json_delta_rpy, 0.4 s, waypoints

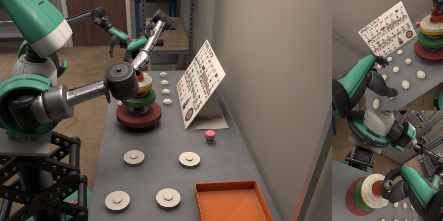R 444 64 1055, 0 0 -100, -92 39 0, 28, tips 15 25 124, 24 69 125, 7 67 125, -10 43 56, -22 41 51. L 408 354 998, -5 -16 -99, -97 26 0, 80, tips 15 1 124, 24 -94 125, 6 -95 125, -10 -40 66, -22 -39 59. Base. Camera 299 -1087 1574, 19 82 -53, 97 -22 0

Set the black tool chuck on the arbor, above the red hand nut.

{"right": {"position": {"x": 1.0, "y": -1.0, "z": -1.4}, "rotation": {"roll": -0.2, "pitch": -0.1, "yaw": -35.2}, "grip": 0.13, "thumb": {"thumb_x": 3.6, "thumb_y": 23.8, "thumb_z": -7.1}, "index": {"index_x": -2.5, "index_y": -13.6, "index_z": -3.2}, "middle": {"middle_x": -0.3, "middle_y": -9.5, "middle_z": -3.2}, "ring": {"ring_x": -0.3, "ring_y": -0.6, "ring_z": 0.2}, "little": {"little_x": 0.4, "little_y": 0.0, "little_z": 0.0}}, "left": {"position": {"x": -0.3, "y": -0.4, "z": 0.4}, "rotation": {"roll": 0.1, "pitch": -0.3, "yaw": 0.2}, "grip": 0.83, "thumb": {"thumb_x": 0.1, "thumb_y": -0.1, "thumb_z": 0.0}, "index": {"index_x": -0.1, "index_y": 0.5, "index_z": -0.1}, "middle": {"middle_x": -0.1, "middle_y": -0.2, "middle_z": -0.1}, "ring": {"ring_x": 0.0, "ring_y": -0.2, "ring_z": -0.5}, "little": {"little_x": 0.0, "little_y": -0.2, "little_z": 0.3}}, "base": {"forward": 0.1, "left": 0.0, "turn_left": 0.0}}
